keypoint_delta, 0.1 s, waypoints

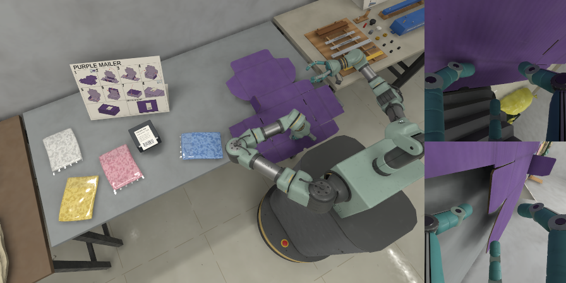R 552 1115 941, -91 38 -19, -40 -91 9, 72, tips 0 -44 146, 38 22 147, -39 22 146. L 472 1151 596, 50 85 15, 17 -26 95, 70, tips 0 45 147, 35 -20 146, -38 -22 146. Base. Camera 1978, 0 90 43, 100 0 0

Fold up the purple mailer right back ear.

R472502487501504498498495497t500500500i500500501m500500500 L500504501502497503500500495t500500499i504497501m500500500 B500500500
